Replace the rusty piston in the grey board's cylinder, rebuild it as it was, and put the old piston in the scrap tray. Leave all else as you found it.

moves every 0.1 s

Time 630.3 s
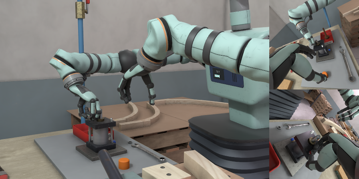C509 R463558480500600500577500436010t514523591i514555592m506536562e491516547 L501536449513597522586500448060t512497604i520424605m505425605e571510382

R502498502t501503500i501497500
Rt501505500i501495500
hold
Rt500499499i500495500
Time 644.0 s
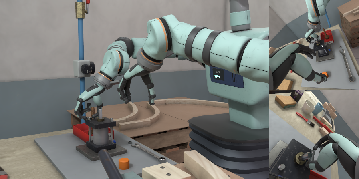C509 R462558481500600500406500465011t514522591i515554592m505537554e488503565 L501536449513597522586500448060t512497604i520424605m505425605e571510382

Rt500499500i499503499m500500505
Ri499501500m500500505
R501498501500499500500t500502500m500500505
R501498501500491500500t500501500
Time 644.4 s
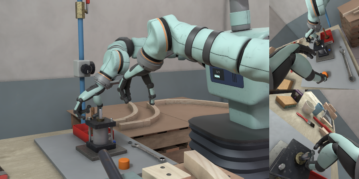C509 R462557481501600500407501462011t514523590i514556591m505536561e488503565 L501536449513597522586500448060t512497604i520424605m505425605e571510382

R501497501500481500500
R501496500500470500500
R501497500500461500500m500500501
R500498500500455500500
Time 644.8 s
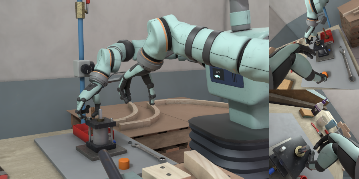C509 R462557481500600501437501423011t514523590i514556592m505536562e488506571 L501536449513597522586500448060t512497604i520424605m505425605e571510382

R500498501499453500500
R501498500499452499500
R501498500499452500500
R501499499499451500500
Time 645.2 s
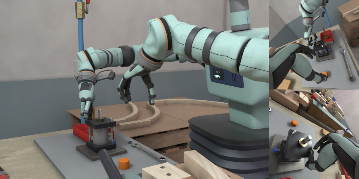C509 R462557481500600501494501400011t514523590i514556592m505536562e488511572 L501536449513597522586500448060t512497604i520424605m505425605e571510382

R502499500500451500500
R503499500499453500500
R503500500499457500500
R503500500500466501500
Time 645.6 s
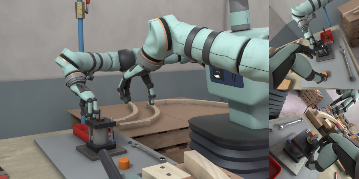C509 R463557481500600500565500424011t514523590i514556592m505536562e489515556 L501536449513597522586500448060t512497604i520424605m505425605e571510382

R503500500500475501500
R502499501500487500500
R501499502501496500500
hold
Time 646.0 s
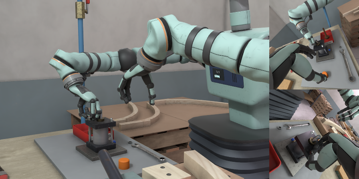C509 R463558480500600501577500437011t514523590i514556592m505536562e490514548 L501536449513597522586500448060t512497604i520424605m505425605e571510382

hold
R501498501500502501500t500502500i500497500
R501498501500503501500t500505500i500495500
hold
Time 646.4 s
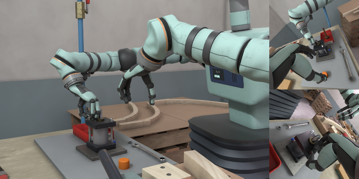C509 R463558480499600501576501435007t514526590i515553592m505536562e490514548 L501536449513597522586500448060t512497604i520424605m505425605e571510382

Ri500495500
Rt500497500i501495500
R502499501499501500500i501495500
Rt500499499i500499499
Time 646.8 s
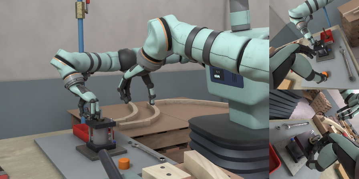C509 R463558480499600500575501434005t514525591i515549592m505536562e490515549 L501536449513597522586500448060t512497604i520424605m505425605e571510382

R501498502500502500500t501505498i501496497m500500498
R501498502500508500500t501509497i501494496m500500497
R501498502500516500500t501508497i501493496
R500499502500525500500t501509497i501491496m500500497
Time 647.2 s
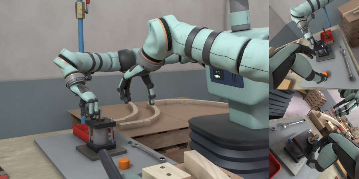C509 R463558480499600501563501422003t515527590i515548591m505536560e489515554 L501536448513597522586500448060t512497604i520424605m505425605e571510382

R500499502500533500500m500500497
R500499502500538500500
R500499502500540500500i502491495m500500497e499493531
R500499502499540500500
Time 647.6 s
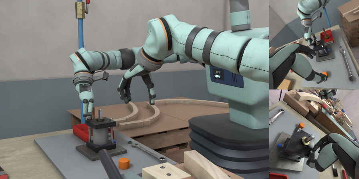C509 R462558480500600501510501401003t515527590i515548592m505536556e489514568 L501536449513597522586500448060t512497604i520424605m505425605e571510382

R501499502499540500500
R501499502500541500500m500500498
R501499502500541500500
R502499502499540500500
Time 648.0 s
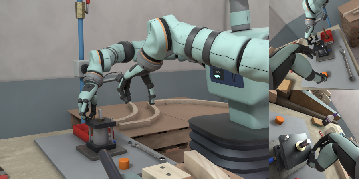C509 R462558481500600501451501413003t515527590i516548592m505536554e488507573 L501536449513597522586500448060t512497604i520424605m505425605e571510382

R502499502499540500500m500501499
R502499502500539500500
R502499501500536500500
R502499501500529500500
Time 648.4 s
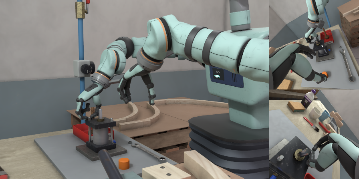C509 R462558482501600500413501451003t515527590i516548592m505537553e488503568 L501536449513597522586500448060t512497604i520424605m505425605e571510382

R502499501500521501500t501506497i501493496
R501499501501512501500t500502499i500497499
R501499500501504500500t500499500i500501500
Rt500498500
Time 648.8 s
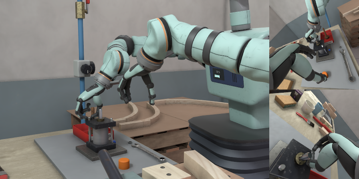C509 R462558481500600500406501465004t514526590i516549592m505537553e488501564 L501536449513597522586500448060t512497604i520424605m505425605e571510382

R501499501t500498500i500502500
Rt500497500i500503500
Rt500496500i500506500m500500501
Rt500498500i499505499m500499505
Rm500500505
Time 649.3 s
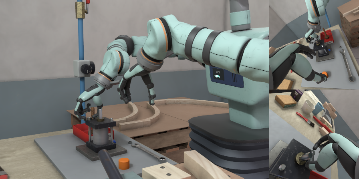C509 R462558481500600501406501465011t514522590i516554592m505537555e488501564 L501536449513597522586500448060t512497604i520424605m505425605e571510382

Rm500500505
R501498501500499500500m500500505
R501498501500491500500
R501497501499481500500
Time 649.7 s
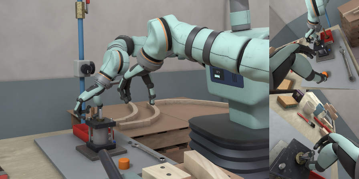C509 R462558481500600501409501460011t514522590i515556591m505537561e488502565 L501536448513597522586500448060t512497604i520424605m505425605e571510382

R500496501499470500500
R501497501500461500500
R501498500500455500500
R500498500499452500500
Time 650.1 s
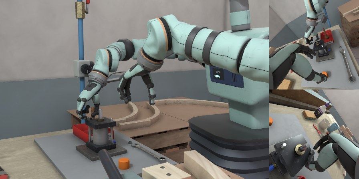C509 R462557481500600502444501417011t514522590i515556591m505537562e488505573 L501536449513597522586500448060t512497604i520424605m505425605e571510382

R500498500499452500500
R501498500499452500500
R502499499500451500500
R502499499500451500500
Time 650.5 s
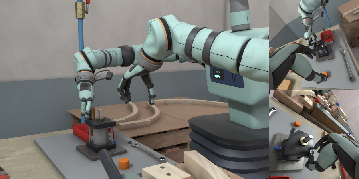C509 R462557481500600501504501400011t514522590i515556591m505537562e488512569 L501536449513597522586500448060t512497604i520424605m505425605e571510382

R503499500499454500500
R503500500499457500500
R503501500500465500500
R503500501500475500500
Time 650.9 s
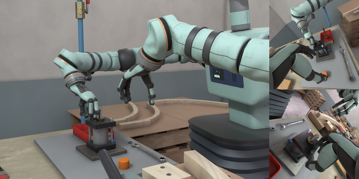C509 R462557480500600500565500424011t514523590i515556591m505537562e490514552 L501536449513597522586500448060t512497604i520424605m505425605e571510382

R502499502500487501500
R501498502501496501500
hold
hold
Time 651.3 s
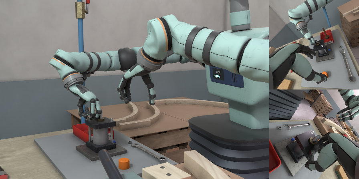C509 R463558481500600500577500437011t514523590i515556591m505537562e490514548 L501536449513597522586500448060t512497604i520424605m505425605e571510382

R502499501500502500500t500503500i500498500
R502500500t500505500i500496500
Ri500496500
Rt500502500i500496500
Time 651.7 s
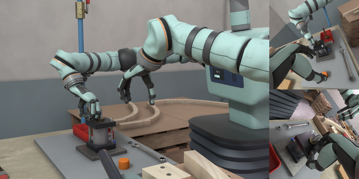C509 R463558480500600500576500435007t514525590i515553591m505537562e490514548 L501536449513597522586500448060t512497604i520424605m505425605e571510382

R502498501t500498500i500495500
R502498501500501500500t500497500
Ri500495500
R501499501500502500500i500495500
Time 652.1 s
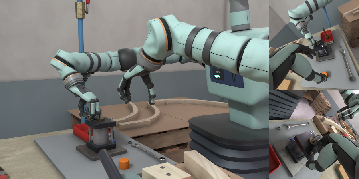C509 R463558480500600500576500435006t514524591i515549592m505537562e490514549 L501536449513597522586500448060t512497604i520424605m505425605e571510382

R501499502500508500500t500501500i500499500
R501498502500516501500t501505499i501497498m500500499
R500498502500525501500t501508497i501495496m500500497
R500499502499533500500t501510496i502492495
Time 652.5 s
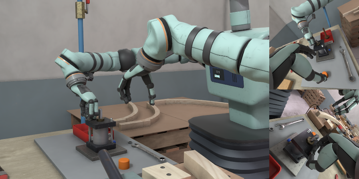C509 R463558480499600501558501419005t514525591i516547592m506537561e489515557 L501536448513597522586500448060t512497604i520424605m505425605e571510382

R500498502499538500500t501508496m500500497e497496534
R500498503500540500500t501509496i502490495m500500497
R501498503500541500500
R501498502499541500500i499490494m500500497
